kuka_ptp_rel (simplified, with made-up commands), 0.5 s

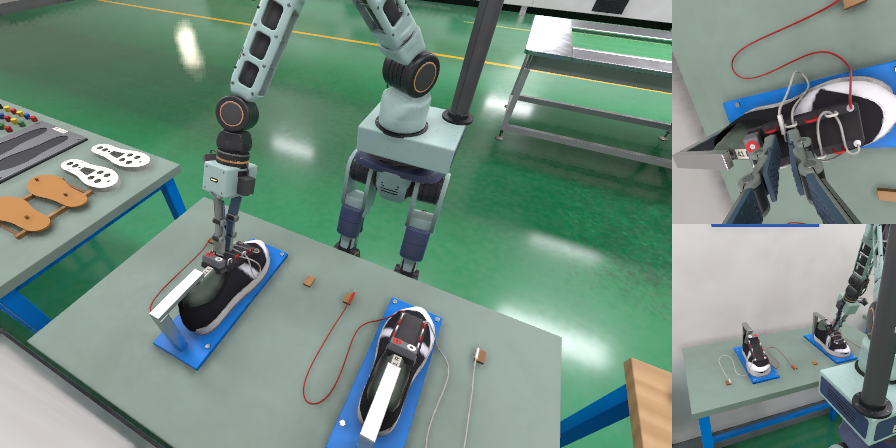R joints 31 35 2 111 46 16 20, 557 -226 145, 45 -1 -89, -89 2 -45, 12. Torso joints 431. Base. Camera 892 206 698, -64 -30 -71, -44 90 2

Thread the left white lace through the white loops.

PTP_REL {A1 2.56, A2 1.43, A3 -1.38, A4 -3.74, A5 -1.41, A6 3.63, A7 -1.19}
